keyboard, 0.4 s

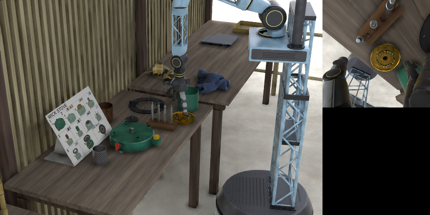R 105 1288 2719, 1 100 0, -33 0 94, 152, tips 0 -93 175, 30 124 157, 0 91 178, -30 124 157. Base. Camera 1420, 0 43 90, 100 0 0

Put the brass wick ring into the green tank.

> d22 f53 w43 q14
